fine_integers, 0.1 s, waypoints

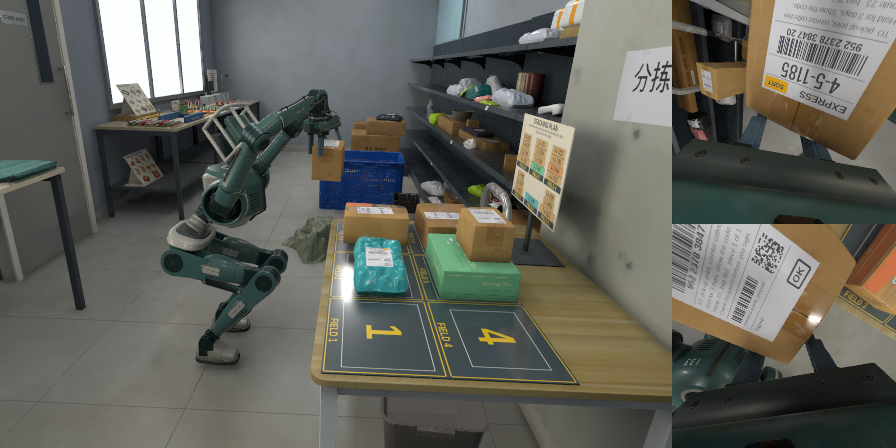R 392 -107 989, -3 -3 -100, 67 -75 0, 53. L 461 77 986, 37 3 -93, -93 1 -37, 44. Base. Camera 560 -1828 1307, -4 94 -34, 100 5 3
39199,-10700,98935,29190,11142,-675,5324,46092,7665,98646,-19917,20080,-3467,4361,0,0,0

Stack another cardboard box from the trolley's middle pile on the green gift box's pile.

39160,-9673,98942,28974,11765,-661,4815,45956,6691,98641,-20084,19891,-3463,4336,2920,-5694,21
